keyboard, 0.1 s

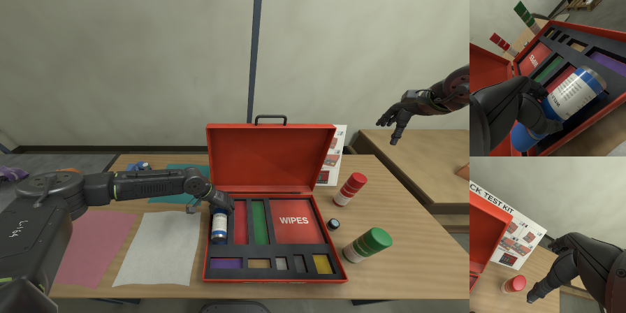R 441 258 380, 0 100 0, 30 0 95, 81, tips 13 -10 103, 18 89 104, 3 90 105, -11 90 102, -24 88 86. L -54 574 294, -10 99 1, -99 -10 1, 45, tips 12 -8 104, 17 -66 105, 3 -66 105, -11 -66 102, -23 -62 92. Base. Head 0 43. Camera 650, 0 68 73, 100 0 0

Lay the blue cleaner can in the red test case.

L> f4 x15
